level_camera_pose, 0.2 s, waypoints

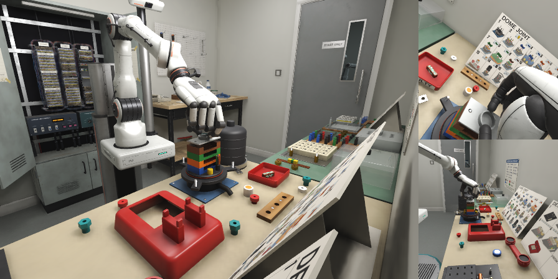R -15 193 669, 2 100 -2, 73 -3 -68, 16, tips 24 39 155, 25 91 157, 9 63 91, -14 61 81, -31 59 73. Base. Camera 361, 0 29 96, 100 -1 0
R496548417502600498573497432016t500500500i500500500m500500500r500500500l500500500 B500500500

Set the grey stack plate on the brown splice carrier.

R497550417502600498573497432002t500504499i501496498l500500499
